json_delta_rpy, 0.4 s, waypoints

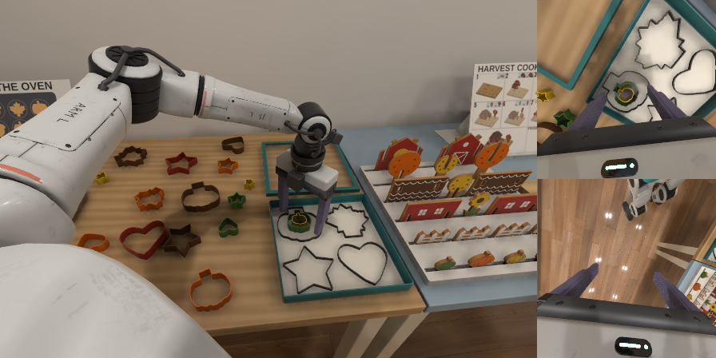R 300 -369 324, 0 0 -100, 56 83 0, 128. L 524 280 34, 1 0 -100, -2 -100 0, 96. Base. Head 40 40. Camera 135 55 527, 58 49 -64, 65 -76 0

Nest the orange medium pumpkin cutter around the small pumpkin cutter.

{"right": {"position": {"x": -0.1, "y": -0.1, "z": 0.0}}, "left": {"position": {"x": -33.0, "y": 4.6, "z": 42.0}, "rotation": {"roll": -0.3, "pitch": 0.3, "yaw": -5.1}}, "base": {"forward": 0.0, "left": -0.1, "turn_left": 0.0}, "head": {"pan": -0.1, "tilt": 0.0}}
